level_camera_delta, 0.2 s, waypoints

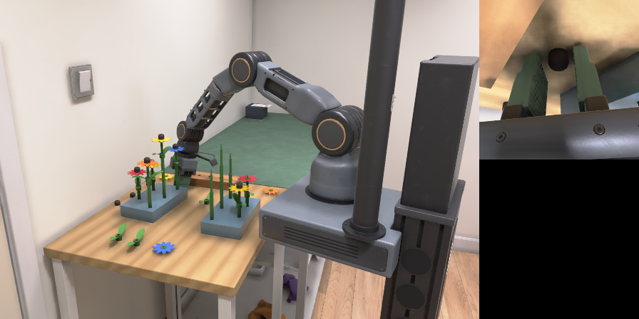R -198 523 1307, -19 98 -9, 45 0 -89, 28. Base. Camera 544, 0 31 95, 100 -1 0

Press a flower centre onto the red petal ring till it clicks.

R500502500500500500500 B500500500
